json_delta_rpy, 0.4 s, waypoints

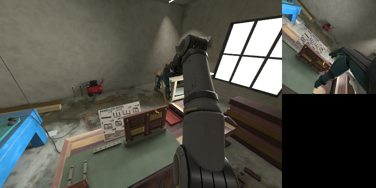R 384 -126 630, 0 0 -100, 100 0 0, 81, tips 13 -10 103, 18 89 104, 3 90 105. Base. Head -21 27. Camera 25 123 833, 83 -32 -46, -36 -93 0

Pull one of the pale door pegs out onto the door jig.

{"arm": {"position": {"x": 0.2, "y": 0.3, "z": 0.3}}, "base": {"forward": 22.0, "left": -37.3, "turn_left": 2.9}}
